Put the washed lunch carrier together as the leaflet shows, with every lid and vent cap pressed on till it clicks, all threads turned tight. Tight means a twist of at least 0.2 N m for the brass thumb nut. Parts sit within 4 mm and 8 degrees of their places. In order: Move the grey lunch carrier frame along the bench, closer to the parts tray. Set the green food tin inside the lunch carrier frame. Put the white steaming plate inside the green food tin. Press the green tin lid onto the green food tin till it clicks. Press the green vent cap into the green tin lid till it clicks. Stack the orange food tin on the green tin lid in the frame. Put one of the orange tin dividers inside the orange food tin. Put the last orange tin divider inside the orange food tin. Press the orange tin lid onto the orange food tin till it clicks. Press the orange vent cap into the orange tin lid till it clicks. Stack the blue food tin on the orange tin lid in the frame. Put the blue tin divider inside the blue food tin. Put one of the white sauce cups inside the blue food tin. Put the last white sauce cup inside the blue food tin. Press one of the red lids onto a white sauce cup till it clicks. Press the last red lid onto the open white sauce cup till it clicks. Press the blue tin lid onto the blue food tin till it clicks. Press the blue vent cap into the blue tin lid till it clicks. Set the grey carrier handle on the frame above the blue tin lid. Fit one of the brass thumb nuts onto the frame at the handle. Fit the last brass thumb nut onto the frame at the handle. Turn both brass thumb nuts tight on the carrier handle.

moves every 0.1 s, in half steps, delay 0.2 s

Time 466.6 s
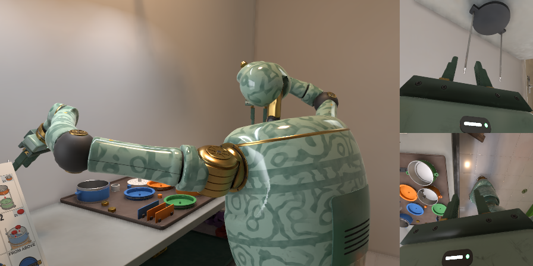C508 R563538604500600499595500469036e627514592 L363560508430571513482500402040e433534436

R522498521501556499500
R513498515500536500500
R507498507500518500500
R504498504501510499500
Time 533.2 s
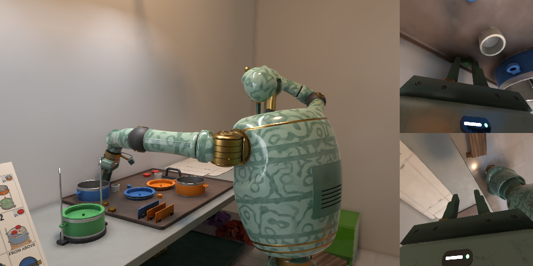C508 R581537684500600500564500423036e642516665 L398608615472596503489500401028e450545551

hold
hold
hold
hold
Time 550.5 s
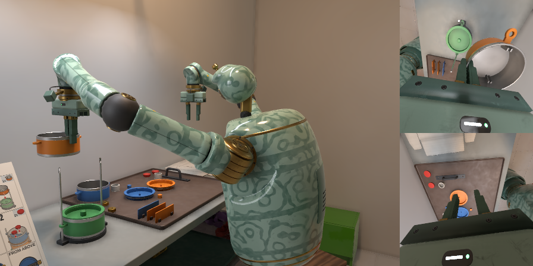C508 R494537648500600500593500464036e557516661 L405541507500600500414500550003e453514460

L562496464
L576498456502498500500
L577514458e528518424
L566532465502500498500e524524435
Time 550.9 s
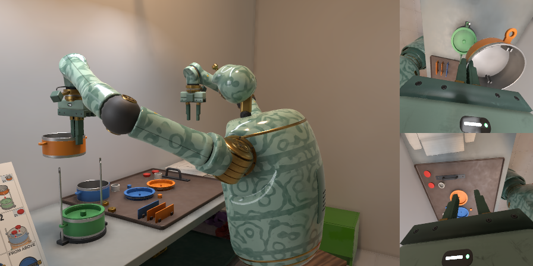C508 R494537648500600500593500464036e557516661 L413541502499600500414499550003e455515451

L540542479e511530459
L515538493
L504524499
hold
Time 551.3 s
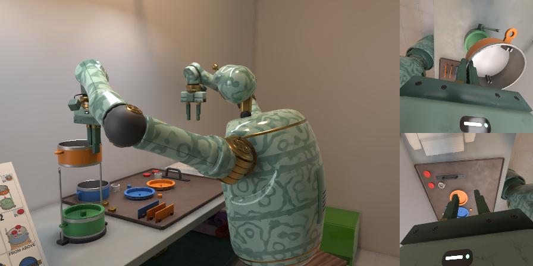C508 R494537648500600500593500464036e557516661 L426547495500600501413499550003e460520437

hold
hold
hold
L500498500
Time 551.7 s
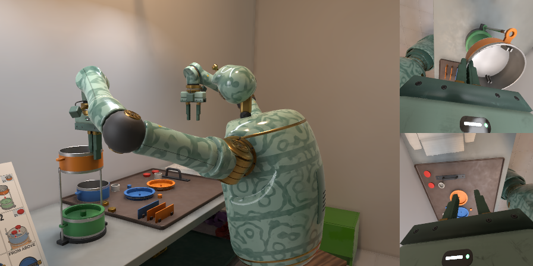C508 R494537648500600500593500464036e557516661 L426550495500600501413500550003e460522436

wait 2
L500500500
L500506500
L502510498500500500500
L502510498
L502508498
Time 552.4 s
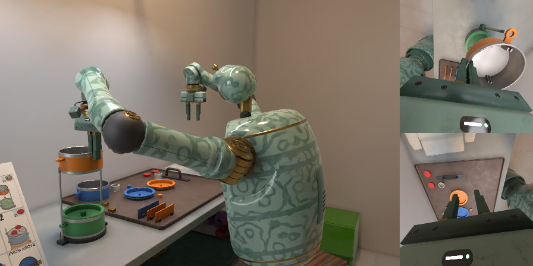C508 R494537648500600500593500464036e557516661 L426551495500600501413500550003e460523436

L502508500
L500508500
L500508500
L502510500
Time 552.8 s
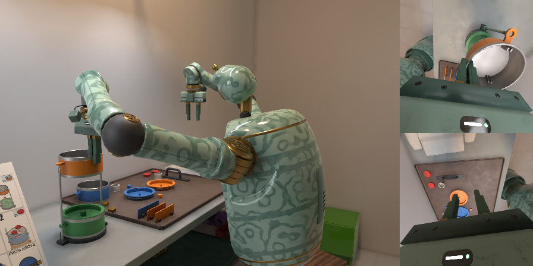C508 R494537648500600500593500464036e557516661 L426553495501600501413500550003e459524435

L502510500
L500508500
L500504500
hold
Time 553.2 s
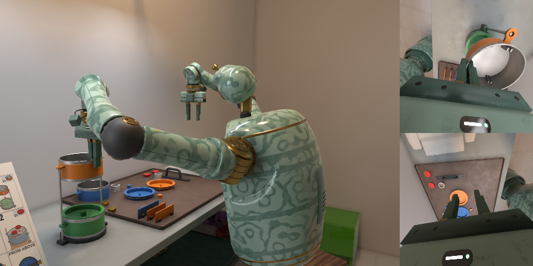C508 R494537648500600500593500464036e557516661 L426556495501600501413500550003e459526435

hold
L502524500
L502550500
L502570498
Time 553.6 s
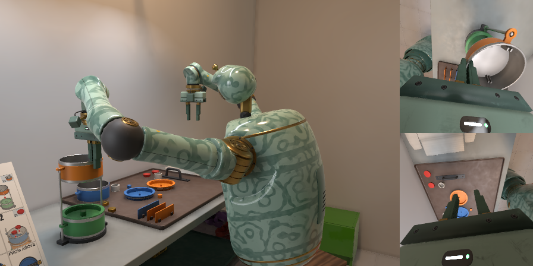C508 R494537648500600500593500464036e557516661 L426557495501600501413500550003e459526435

L502580498500500500500
L502574500
L502564500
L502544500
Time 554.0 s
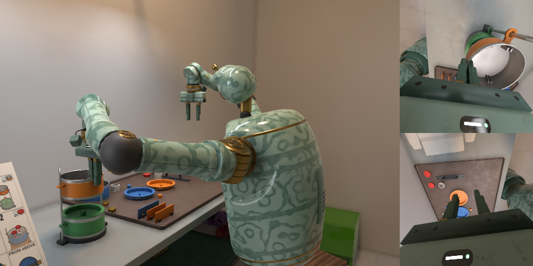C508 R494537648500600500593500464036e557516661 L426572495501600501413501550003e459534432

L502524500
hold
L500500500
hold
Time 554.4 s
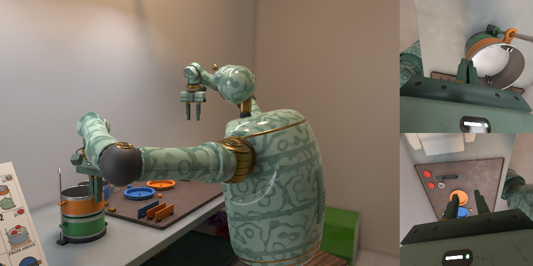C508 R494537648500600500593500464036e557516661 L426583495501600501413501550003e459540431

hold
hold
L502500500500500500515
hold
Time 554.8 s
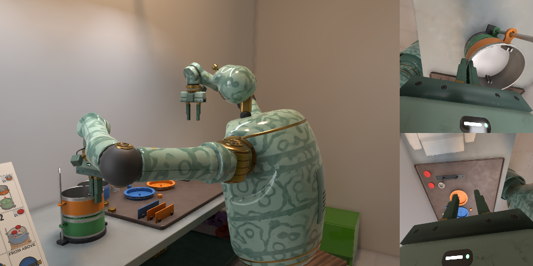C508 R494537648500600500593500464036e557516661 L426583495501600501413500550003e459540431

hold
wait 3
L502478502
L507456505500500500504
L525446519
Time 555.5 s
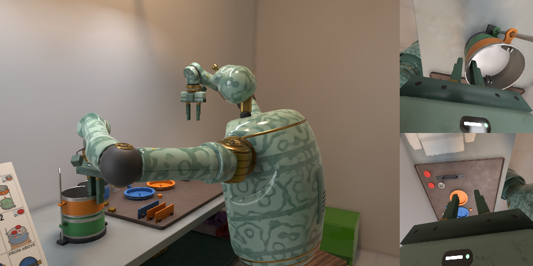C508 R494537648500600500593500464036e557516661 L426583495501600501413500550018e459540431

L545454537
L560484550500502500500
L570514556
L574532557
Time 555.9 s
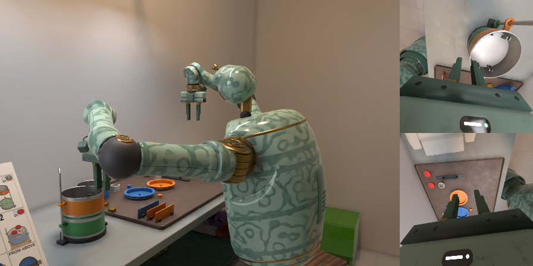C508 R494537648500600500593500464036e557516661 L431573499501600501413500550022e458535434

L574536557
L572536558500502500500
L573538560
L575538559
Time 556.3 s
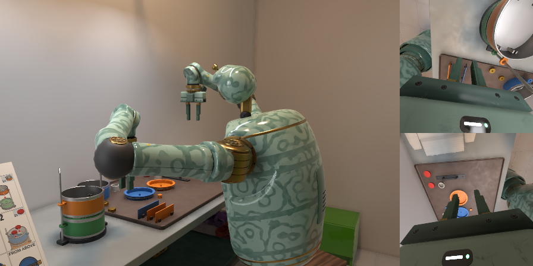C508 R494537648500600500593500464036e557516661 L446578512500600500414500550022e453538441

L574536557
L572538556502502500500
L565542553
L545542535
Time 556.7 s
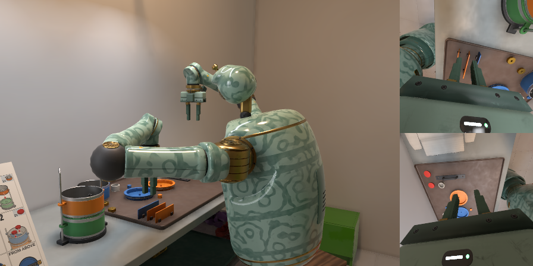C508 R494537648500600500593500464036e557516661 L462586524500600500414500551022e446544455

L522538516
L507524505
L502508500
hold
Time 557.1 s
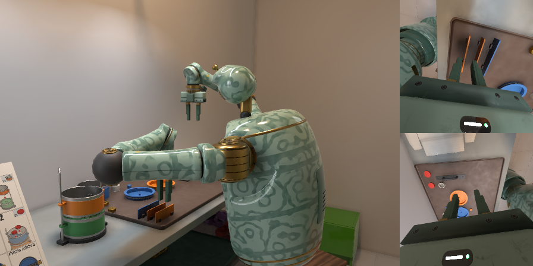C508 R494537648500600500593500464036e557516661 L472596533500600500414500552022e444550466

hold
hold
L501516496500498500500
L501534494e502512491
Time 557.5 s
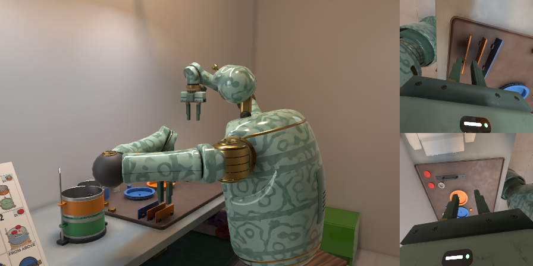C508 R494537648500600500593500464036e557516661 L472597533500600500414500552022e444551466

L501538494e505514493
L502532498
L502518500
hold
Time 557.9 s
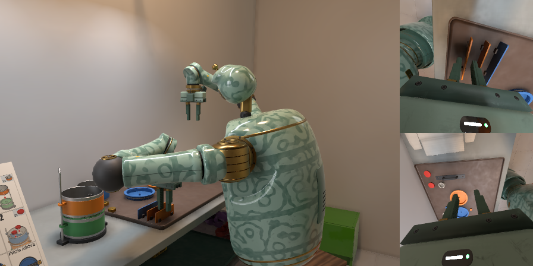C508 R494537648500600500593500464036e557516661 L472603532500600500414500551022e444554465

hold
L502500498500500502478
hold
hold
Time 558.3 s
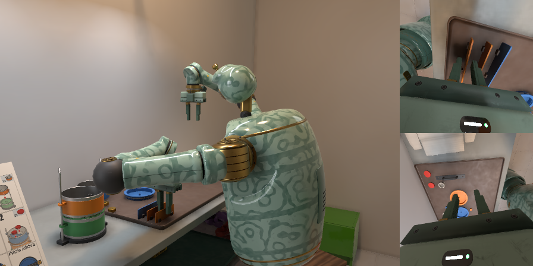C508 R494537648500600500593500464036e557516661 L472605532500600500414500551022e445555465

L500498500
hold
hold
hold
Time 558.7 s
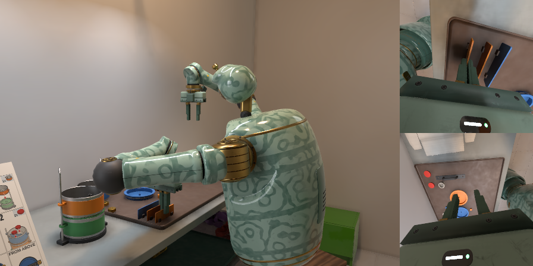C508 R494537648500600500593500464036e557516661 L472605532499600500414499551002e445555465

hold
L502472500
L506444499
L522426487
L539418475
L546424457
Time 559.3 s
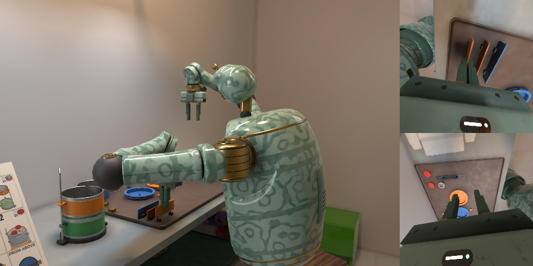C508 R494537648500600500593500464036e557516661 L473599531499600500414499551002e444552465

L539434444
L493436448498498498500
L442434462
L419432469
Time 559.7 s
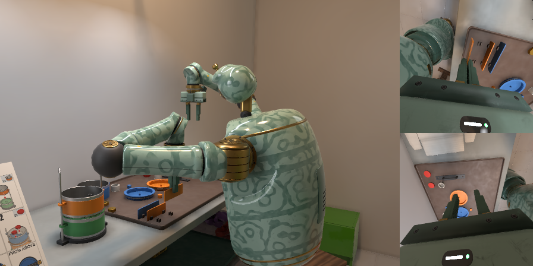C508 R494537648500600500593500464036e557516661 L481583523499600501414499551002e445543462

L413432470
L413432470
L413432470
L413432470
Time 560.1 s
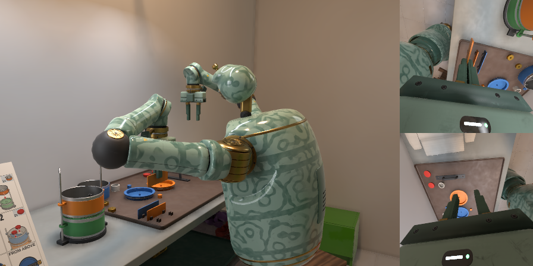C508 R494537648500600500593500464036e557516661 L466568515500600500414500551002e450533447

L413432470
L413432470
L413432470
L413434470498498500500
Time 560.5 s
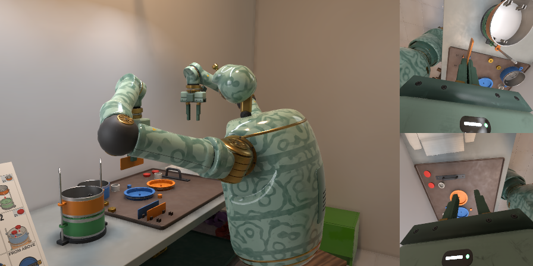C508 R494537648500600500593500464036e557516661 L447553509500600500414500551002e456524442

L413440470
L415470470
L424506472
L451534482
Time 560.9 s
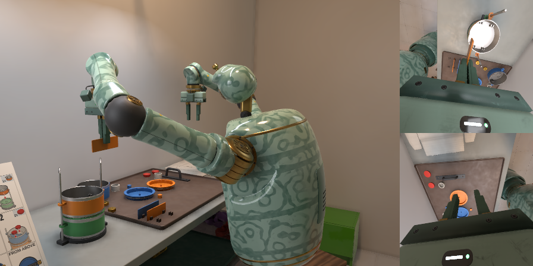C508 R494537648500600500593500464036e557516661 L429539503501600500414501550002e459513444

L480544492
L498528498
hold
hold
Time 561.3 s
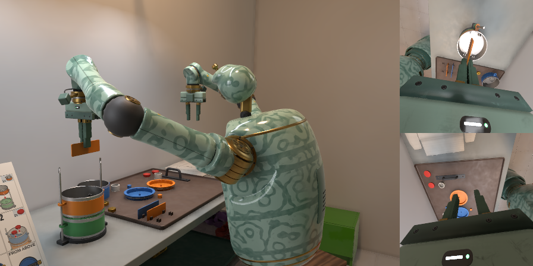C508 R494537648500600500593500464036e557516661 L418544499500600500414500550002e458516445

hold
hold
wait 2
L500516500
L500538500
